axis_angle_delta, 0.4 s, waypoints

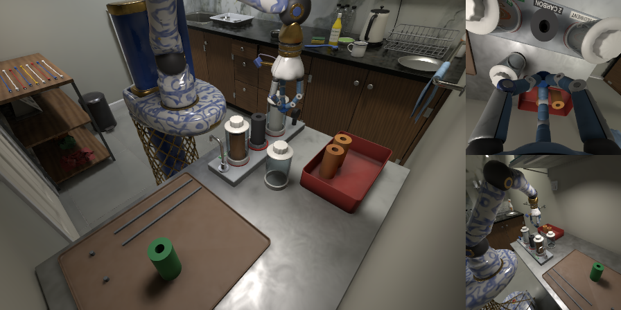R 492 98 226, 0 0 -100, 28 96 0, 10, tips 0 -13 146, 11 6 146, -12 7 146. Base. Camera 818 -453 582, -53 52 -67, 73 69 -4

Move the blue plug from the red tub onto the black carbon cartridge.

position: -5.2 -1.1 -0.3; rotation: 0.00 0.01 1.00 24.7; gripper: 0.0; thumb: 0.0 1.1 -0.6; index: -1.5 -0.8 -0.9; middle: 1.5 -0.8 -0.9
base: 0.0 0.0 0.0
